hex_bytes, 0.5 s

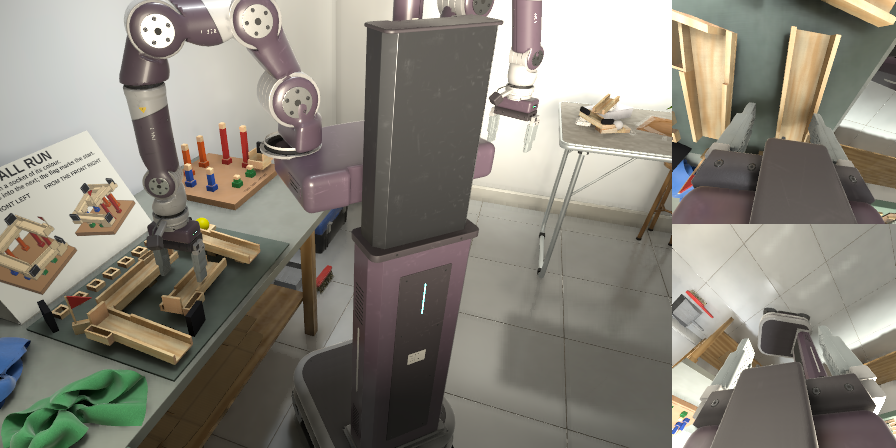R 467 469 1194, 0 100 0, 69 0 -72, 94. L -335 617 815, 0 100 0, 97 0 -26, 78. Base. Camera 690, 0 52 85, 100 0 0

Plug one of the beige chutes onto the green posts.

8028028018008008000009418F181D8067FB7992CD800800800
